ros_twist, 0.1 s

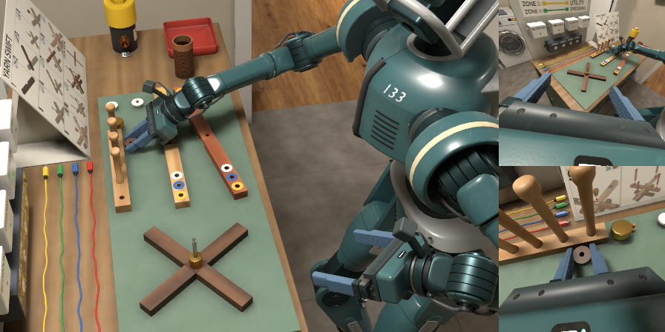R 591 -333 29, 80 0 -59, -1 -100 0, 29. L 297 346 330, 64 -66 -39, -75 -66 -12, 110. Base. Camera 582 1043 1221, -14 -71 -69, -98 20 0

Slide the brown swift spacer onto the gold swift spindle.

right_twist: {linear: {x: 0.000, y: 0.000, z: -0.003}, angular: {x: 0.00, y: 0.00, z: 0.00}}
right_gripper: {position: 0.023}
left_twist: {linear: {x: 0.000, y: 0.000, z: 0.000}, angular: {x: 0.00, y: 0.00, z: 0.00}}
left_gripper: {position: 0.110}
cmd_vel: {linear: {x: 0.000, y: 0.000}, angular: {z: 0.00}}
